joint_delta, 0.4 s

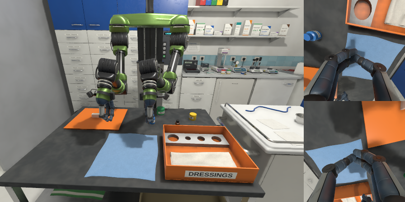R joints -7 31 98 -10 -91 -168, 660 -172 992, -2 0 -100, -99 15 2, 0, tips 0 -4 143, 12 5 146, -12 5 146. L joints -21 36 90 -16 -89 -159, 666 24 993, -1 0 -100, 100 8 -1, 0, tips 0 0 139, 12 -1 144, -12 0 144. Torso joints 592. Base. Camera 1205 48 1318, -92 -2 -39, -3 100 1

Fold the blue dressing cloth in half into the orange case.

R503499501503500499500t500506497i500495498m500495498 L498501498498500501500t500510506i500496502m500494503 B500502500
